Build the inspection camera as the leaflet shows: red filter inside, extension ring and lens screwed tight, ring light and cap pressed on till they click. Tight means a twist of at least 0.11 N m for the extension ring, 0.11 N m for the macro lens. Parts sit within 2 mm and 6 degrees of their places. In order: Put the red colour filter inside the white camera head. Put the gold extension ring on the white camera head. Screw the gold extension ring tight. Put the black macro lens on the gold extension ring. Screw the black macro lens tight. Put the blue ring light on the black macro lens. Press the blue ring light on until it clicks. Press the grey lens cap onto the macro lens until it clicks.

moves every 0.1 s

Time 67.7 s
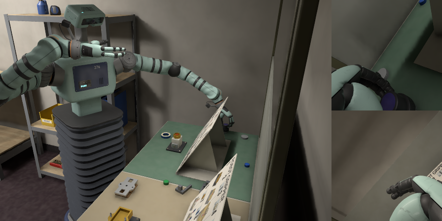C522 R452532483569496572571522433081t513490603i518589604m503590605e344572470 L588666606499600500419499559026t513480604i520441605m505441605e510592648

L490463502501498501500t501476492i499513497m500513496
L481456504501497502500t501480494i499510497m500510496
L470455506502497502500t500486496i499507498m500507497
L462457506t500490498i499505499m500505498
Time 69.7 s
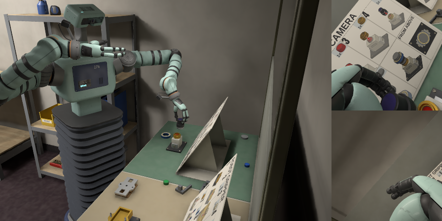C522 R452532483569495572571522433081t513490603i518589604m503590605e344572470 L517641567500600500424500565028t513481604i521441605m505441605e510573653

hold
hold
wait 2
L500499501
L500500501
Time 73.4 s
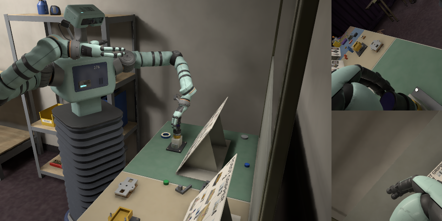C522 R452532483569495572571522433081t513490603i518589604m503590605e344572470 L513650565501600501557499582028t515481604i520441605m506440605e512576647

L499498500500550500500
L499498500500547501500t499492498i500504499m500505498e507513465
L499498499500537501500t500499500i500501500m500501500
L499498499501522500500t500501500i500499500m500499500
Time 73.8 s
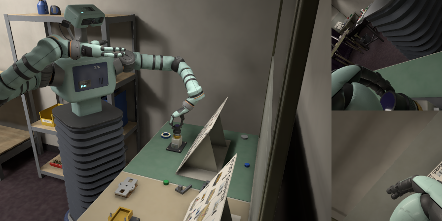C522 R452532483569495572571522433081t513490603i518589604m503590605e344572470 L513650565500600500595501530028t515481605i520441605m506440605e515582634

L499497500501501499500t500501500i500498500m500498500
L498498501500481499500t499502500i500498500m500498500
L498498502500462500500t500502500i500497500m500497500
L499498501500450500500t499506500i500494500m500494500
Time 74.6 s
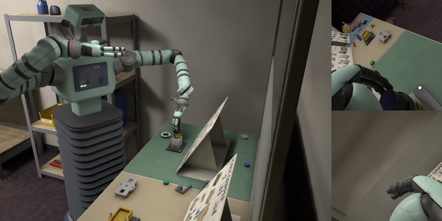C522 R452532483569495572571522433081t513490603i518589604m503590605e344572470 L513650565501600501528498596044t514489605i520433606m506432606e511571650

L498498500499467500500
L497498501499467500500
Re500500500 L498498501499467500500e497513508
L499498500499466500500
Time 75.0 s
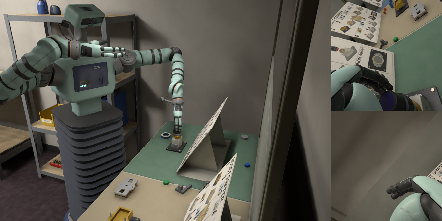C522 R452532483569495572571522433081t513490603i518589604m503590605e344572470 L512650565500600501478499598044t513489605i520433606m506432606e510571653

L500499500500458499500e501524499
L500498500500450499500
L500498499499446499500
L500498499500445499500t499498500i500502500m500502500
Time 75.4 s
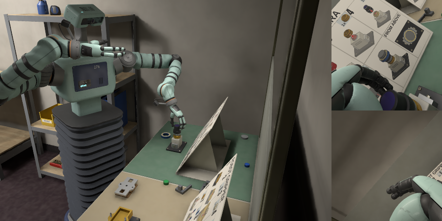C522 R452532483569495572571522433081t513490603i518589604m503590605e344572470 L513650565499600500420499560044t513489605i520433606m506432606e511582649

L500498500501449498500t499494500i500505500m500506500
L499499500501455498500i500505500
L499499500501471499500t500495500i500506500m500506500
L499498501502489499500t500498500i500502500m500502500
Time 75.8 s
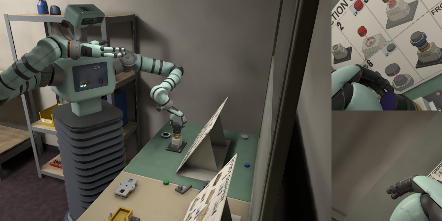C522 R452532483569495572571522433081t513490603i518589604m503590605e344572470 L513650565500600499400500501033t512484605i520438606m506438606e513592636

Lt501491498i499505499m500504498
Lt502478494i498510497m499510496
L499499501t503467487i498516495m499516494
Lt503470489m499515495
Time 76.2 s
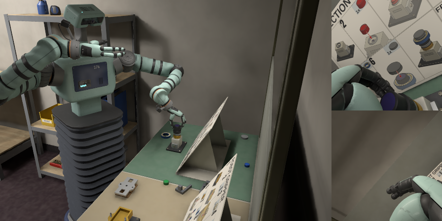C522 R452532483569495572571522433081t513490603i518589604m503590605e344572470 L513650565501600500400501499027t513480604i520441605m505441605e513592634

L499499501500507500500t503472490
L499499501500523501500t502475492i498513497m500513496
L499499501500539501500t501479494i499510498m500510497e497482532
L499499501500549500500t501485496i499507499m500507498
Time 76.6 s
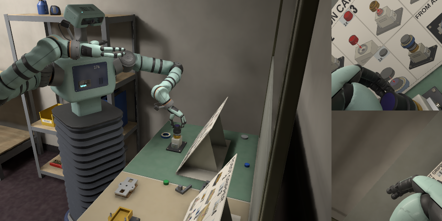C522 R452532483569495572571522433081t513490603i518589604m503590605e344572470 L513650565500600501405500530027t513480604i520441605m505441605e512589642

L499499501500554500500t500490498i500505499m500505499
L499499501500555501500t500493498i500504499m500504499
L499500501499552501500t499495499i500503499m500503499
L499499501499545501500t500494499
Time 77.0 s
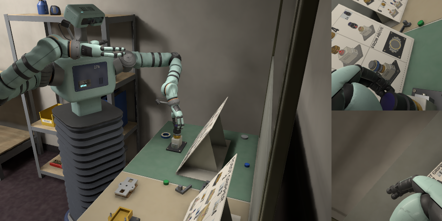C522 R452532483569495572571522433081t513490603i518589604m503590605e344572470 L513650565501600501456499590028t512481604i520441605m505440605e509576654

L499499501499539501500t500490498i499505499m500505499e502479496
L500499501500536501500t501483496i499508499m500509498
L501498501500535500500t502477493i498511497m500512496
L500498500500535500500e502513496
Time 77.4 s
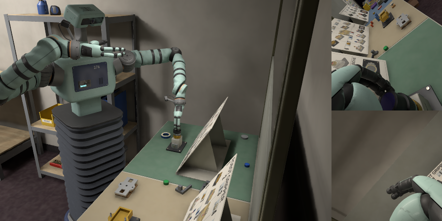C522 R452532483569495572571522433081t513490603i518589604m503590605e344572470 L513650565501600501511499599027t513480604i520441605m505440605e510570651

L500499500500537501500t501481495i499511498m500510497
L500499501500545501500t500483495i499509498m500509497
L499498500500552501500t500485496i499508498m500508498
L499498500500554501500t499488497i499506498m500506498
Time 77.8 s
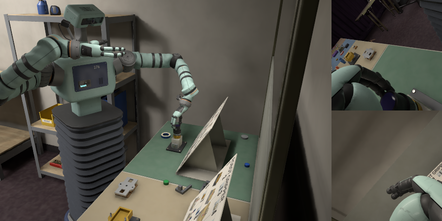C522 R452532483569495572571522433081t513490603i518589604m503590605e344572470 L513650565501600500570499571027t513481604i520441605m505441605e512580645

L499498500500550501500t499493498i499504499m500504499
L499498500501538500500t500498500i500501500m500501500
L498498500501522500500t500501500i500499500m500499500
L498498500501501500500t500501500i500499500m500499500
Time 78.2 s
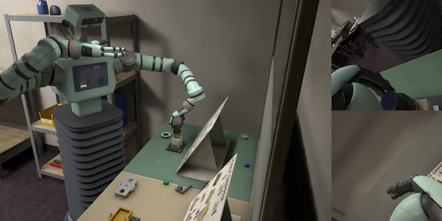C522 R452532483569495572571522433081t513490603i518589604m503590605e344572470 L513650565500600500597500523030t514482605i520440605m505440605e514585634

L499499501501482499500t499501500i500498500m500498500
L499499502500463499500t499501500i500497500m500497500e496491527
L499498502500451500500t500506500i500494500m500493500
L499498501500446500500t500506500i500494500
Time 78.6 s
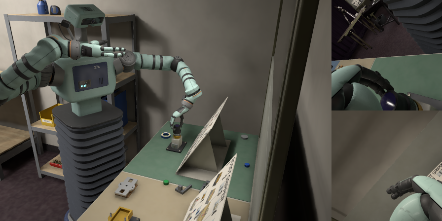C522 R452532483569495572571522433081t513490603i518589604m503590605e344572470 L513650565501600501575499566036t513485605i520436605m505436605e513581644

L499499501499447499500
L499499501499454500500t500502500
L498498500499461500500
L498498500499464500500
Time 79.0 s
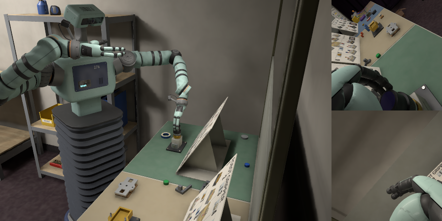C522 R452532483569495572571522433081t513490603i518589604m503590605e344572470 L513650565501600502514498599044t513489605i520432605m505432605e510573652

L497498500499465500500
L498498500499464500500e497514507
L499498500499461499500e498524504
L500498501500454499500
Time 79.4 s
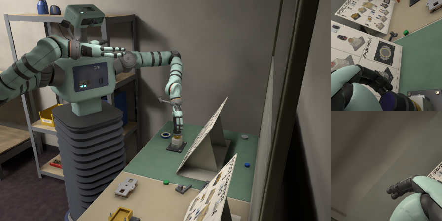C522 R452532483569495572571522433081t513490603i518589604m503590605e344572470 L512650565499600501460499592045t513489605i520432605m505432605e509577655

L500498500500448499500
L500498500500445499500
L500499500500446498500t500495500i500504500m500504500
L499498500501451498500t500494500i500505500m500505500
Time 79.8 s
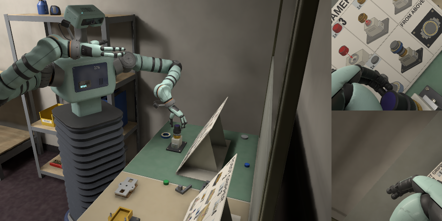C522 R452532483569495572571522433081t513490603i518589604m503590605e344572470 L513650565499600499406499534043t513489605i520433605m505433605e511591645

L499498500501461499500i500505500m500505500
L499498500502479499500t500495500i500505500m500505500
L499499501502494499500t500496500i500505500m500505500
Lt500499500i499501500m500501500
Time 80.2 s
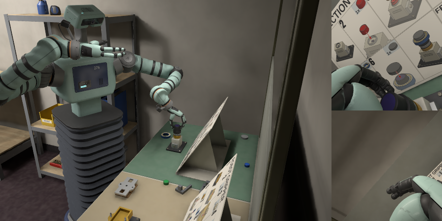C522 R452532483569495572571522433081t513490603i518589604m503590605e344572470 L513650565500600500400500499031t513483605i520440605m505439606e512596636

Lt501486497i499506499m500506498
Lt502472491i498512497m499513495
Lt503468487i498516495m499516493
L499499501500512500500t502472490i498514496m500513495
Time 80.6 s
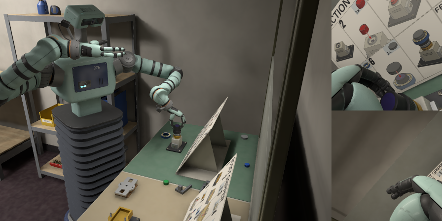C522 R452532483569495572571522433081t513490603i518589604m503590605e344572470 L513650565500600500400500499026t513480604i520441605m505441605e512596636

L500499501500530500500t502474491m500514495
L500499502500544500500t501478493i499512497m500512496
L500499502500552500500t501483495i500509498m500509498
L499499501500555501500t500488497i500506499m500506499
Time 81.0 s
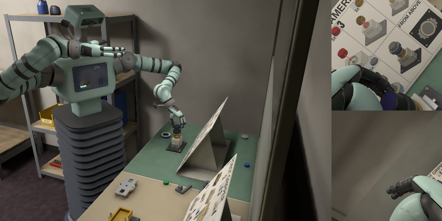C522 R451532483569495572571522433081t513490603i518589604m503590605e344572470 L513650565500600501417500556027t514480604i520441605m505441605e510589649

L499499501500555501500t499491498i499505499m500505499
L499499501499550501500t499494499i499503499m500504499e498468510
L499499501499544501500t499495499
L500499501499540501500t500493499i500504500
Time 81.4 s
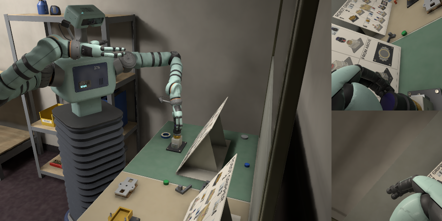C522 R452532483569495572571522433081t513490603i518589604m503590605e344572470 L513650565500600501477499597028t512481604i520441605m505440605e509576655

L500499501499539500500t500488497i500506499m500507498
L501499501500538500500t501483495i499509498m500509497
L500499500500540501500t500484496
L500499500500546501500t500486497i499508498m500508498
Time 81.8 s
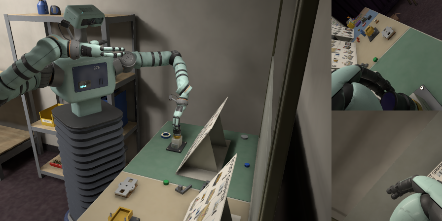C522 R451532483569495572571522433081t513490603i518589604m503590605e344572470 L513650565501600501536499593027t513480604i520441605m505441605e510576651

L499498500500552501500
L499498500500555501500
L499498500500552501500t500490498i499505499m500505499
L499498500500539500500t500497500i500501500m500502500
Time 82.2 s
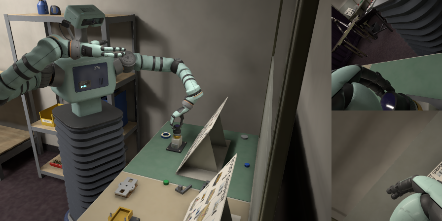C522 R452532483569495572571522433081t513490603i518589604m503590605e344572470 L513650565500600500591500541027t513481604i521441605m505440605e514585638

L499498500500523500500t500501500i500499500m500499500
L499498500501503500500t500501500i500499500m500499500
L499499500501484500500t500502500i500498500m500498500
L499499501500465500500t500502500i500497500m500497500
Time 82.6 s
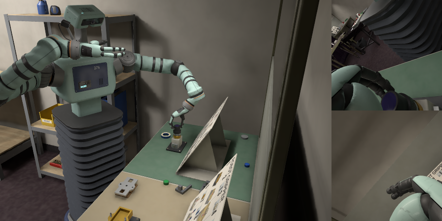C522 R452532483569495572571522433081t513490603i518589604m503590605e344572470 L513650565500600500594500534032t513483605i521439605m505439606e514586636

L499499501500452500500t500506500i500494500m500494500e494484533
L499498501500446499500
L499498502499447499500i499496500
L498498501498453500500
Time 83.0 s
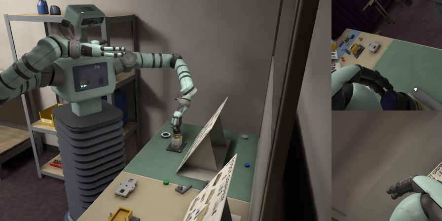C522 R452532483569495572571522433081t513490603i518589604m503590605e344572470 L513650565501600502545498589042t513488605i520433605m505433606e511578650

L498498500499459500500m501499500
L498499500499462500500
L498499500499463500500e496505508
L498498500499463500500e496519508
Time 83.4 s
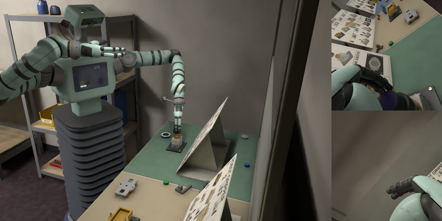C522 R452532483569495572571522433081t513490603i518589604m503590605e344572470 L513650565500600501487499599044t513489605i520433605m506432606e509574654

L499498500500460499500
L500498500500453499500e500531495
L500498500499447499500
L499498500500445498500
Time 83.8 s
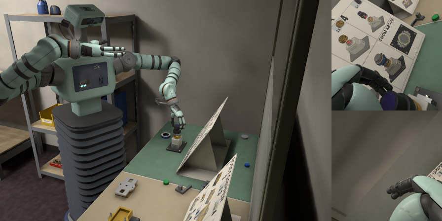C522 R452532483569495572571522433081t513490603i518589604m503590605e344572470 L513650565499600500426499568044t513489605i520433605m506432606e509586653

L499499500501447498500t500495500i500504500m500505500
L499498500501452499500i500505500m500506500e504528460
L499498500501462499500t500495500i500505500m500506500
L499498500501480498500t500495500i500505500m500505500
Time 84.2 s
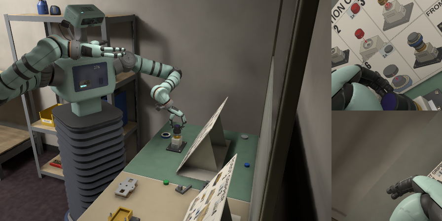C522 R452532483569495572571522433081t513490603i518589604m503590605e344572470 L513650565500600499400500504035t513485605i520437605m506438606e510598638

Lt499496500i500504500
Lt500496499m500503499
L499499502t501481495i499508498m499510496
Lt503469488i498514495m499516493
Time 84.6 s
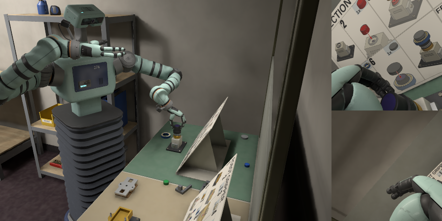C522 R452532483569495572571522433081t513490603i518589604m503590605e344572470 L513650565501600500400501499028t514481604i520441605m506440605e511599636

L499499501501501500500t502473490i499513496m499514494
L499499502501515501500t501475492m499515495
L499499502500532501500t501478493i499511497m499514496
L499499502500545500500t500481495i499509498m500511497
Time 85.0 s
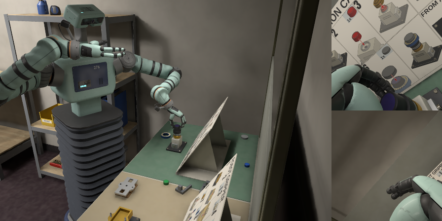C522 R452532483569495572571522433081t513490603i518589604m503590605e344572470 L513650565500600501402500522026t514480604i520442605m505441605e510597642

L499499502500552500500t499485496i499507499m500509498
L499499502500555501500t499490497i499505499m500507498
L499500502500555501500t498493499i499503500m500506499
L499500501499550501500t498495499m500505498e499468511
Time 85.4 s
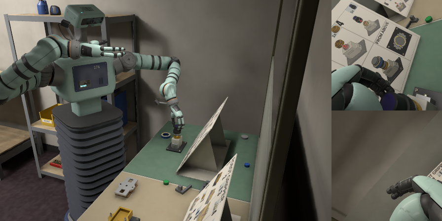C522 R452532483569495572571522433081t513490603i518589604m503590605e344572470 L512650565500600502448499585028t514481604i520441605m505440606e508583655

L500499502499545501500t498492498i500505499m500507498
L501499502499541501500t500489498i500505499m500508498
L501499501499540500500
L501499501500540500500t500486497i499506498m500509497
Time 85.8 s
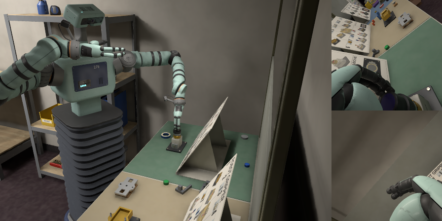C522 R451532483569495572571522433081t513490603i518589604m503590605e344572470 L513650565501600501510499600027t514481604i520441605m505441605e509575654

L501499501500543501500t499487497
L500499500500549501500t498488498i499506499m500508498
L500499500499553501500t498488497
L500498500500554501500t498486497
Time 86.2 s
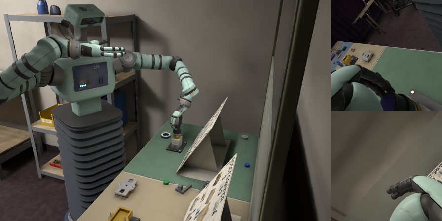C522 R452532483569495572571522433081t513490603i518589604m503590605e344572470 L513650565501600500573499569027t514481605i520441605m505441605e512584645

L500498499500549501500t499492498i499504499m500505498
L499498499500536500500t500499500i500501500m500501500
L499498499500517500500t500501500i500499500m500499500
L499498500501497500500t499502500i500498500
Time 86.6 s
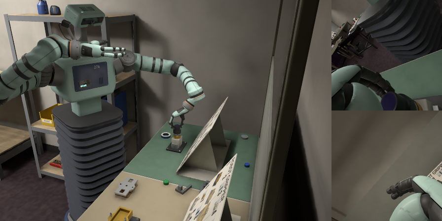C522 R452532483569495572571522433081t513490603i518589604m503590605e344572470 L513650565500600500597500523030t515482605i520440606m505440606e514588634

L499499500501478499500t499502500m500498500
L499499501500460499500t499502500i500498500m500497500
L499498501499449500500t499506500i500494500m500493500e493485537
L499498501499446500500t499505500
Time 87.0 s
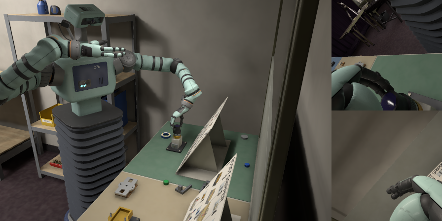C522 R452532483569495572571522433081t513490603i518589604m503590605e344572470 L513650565501600501572499569036t514485605i520437606m505436606e512584645

L499499501499448500500
L499498501499454500500i500498500
L499498500499458500500
L497498500499460500500
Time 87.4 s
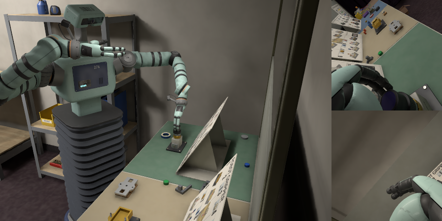C522 R452532483569495572571522433081t513490603i518589604m503590605e344572470 L513650565500600501508499600044t513489605i520433606m505432606e509575654

L497498500499462500500e496511507
L498498500499461499500e495527507
L499499501500454499500
L501498500500448499500
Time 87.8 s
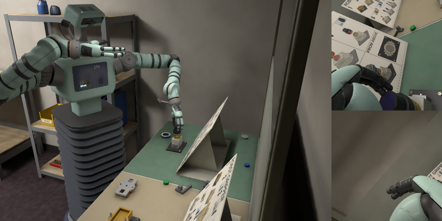C522 R452532483569495572571522433081t513490603i518589604m503590605e344572470 L512650565499600501449498586044t513489605i520433606m505432606e508583656

L501498500499446498500
L500498499500446498500t500497500i500502500m500503500
L499498499501450499500t500494500i500505500m500506500
L499498500501456499500i500505500
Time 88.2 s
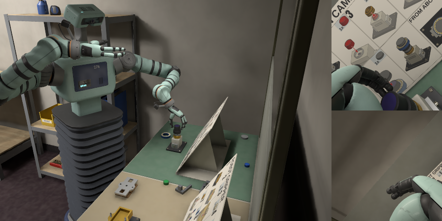C522 R452532483569495572571522433081t513490603i518589604m503590605e344572470 L513650565499600499403499523039t513487605i520435606m505435606e509599644

L498498500501473498500t500495500i500506500m500506500
Lt500496500i500505500
L499499502t500496499i500503499m500503499
L499499502501500500500t501483496i499508498m500509497
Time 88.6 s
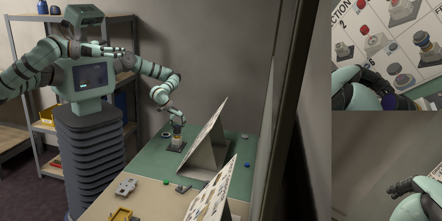C522 R452532483569495572571522433081t513490603i518589604m503590605e344572470 L513650565501600499400501499030t513482605i520440605m505439606e509602637

Lt502471489i498514496m499515494
Lt502470489i498515496m499516494
L500499501500502500500t502474491
L500499502500516500500t501477492i498512497m500513495
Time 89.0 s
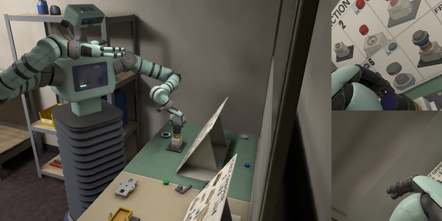C522 R452532483569495572571522433081t513490603i518589604m503590605e344572470 L513650565501600500400501500026t514480604i520442605m505441605e509602637

L499499502500533501500t500481495i499509498m500510497e500483528
L499499502500546501500t499487497i499506499m501507498
L499499502500553500500t498491498i500504499m501505498
L499500502500555500500t498493499i500503500m501504499
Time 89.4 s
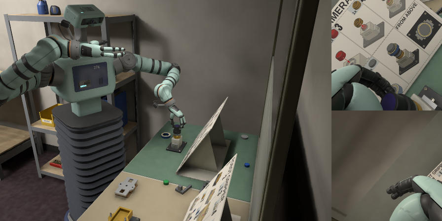C522 R452532483569495572571522433081t513490603i518589604m503590605e344572470 L513650565500600501419499559027t514481604i520441605m505440605e508592651

L499500502500555501500t498495499i500502500m500504499
L499499501499550501500t499494499i499503499m500505499
L500499501499545501500i499504499e503472499
L501499501499542500500t501492498i499504499m500506498
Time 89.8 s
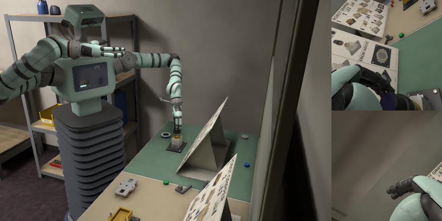C522 R452532483569495572571522433081t513490603i518589604m503590605e344572470 L512650565500600502482498598028t512481604i520441605m506439605e508578656

L501499501499541500500t501488497i499506499m500508498
L501499501500542501500t500485497i499507499m499509498e504514489
L500499500500546501500t500482495i499509498m499510497
L500499500499551501500t499483496
